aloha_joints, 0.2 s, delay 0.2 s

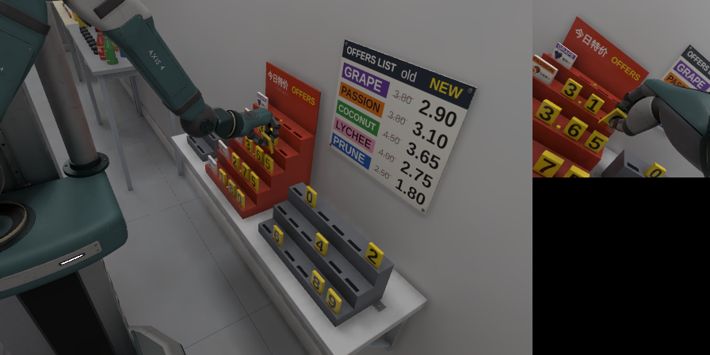R joints -96 30 121 -38 8, -22 600 225, -14 48 -87, 3 88 48, 4, tips 15 35 124, 23 54 125, 6 55 125. Torso joints 665. Base. Camera 651 174 688, -68 43 -60, 52 85 2
[-1.674, 0.524, 2.120, -0.657, 0.147, 0.04, 0.015, 0.035, 0.124, 0.023, 0.054, 0.125, 0.006, 0.055, 0.125, 0.665, 0.000, 0.000, 0.000]

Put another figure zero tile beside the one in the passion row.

[-1.670, 0.516, 2.093, -0.626, 0.145, 0.00, 0.016, 0.047, 0.121, 0.022, 0.049, 0.123, 0.006, 0.051, 0.123, 0.665, 0.000, 0.000, 0.000]
